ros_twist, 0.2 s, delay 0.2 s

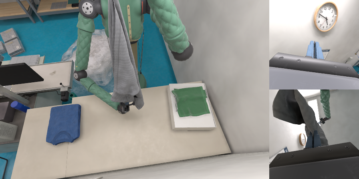R 749 -26 412, 5 28 96, -100 2 5, 3. L 758 -14 1150, 94 -35 0, -35 -94 0, 5. Base. Camera 1139 2 1313, -46 2 -89, 11 99 -3

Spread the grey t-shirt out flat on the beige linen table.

right_twist: {linear: {x: 0.000, y: -0.005, z: 0.008}, angular: {x: 0.03, y: 0.08, z: 0.04}}
right_gripper: {position: 0.000}
left_twist: {linear: {x: 0.013, y: 0.007, z: -0.012}, angular: {x: 0.00, y: 0.00, z: 0.00}}
left_gripper: {position: 0.007}
cmd_vel: {linear: {x: 0.000, y: 0.000}, angular: {z: 0.00}}
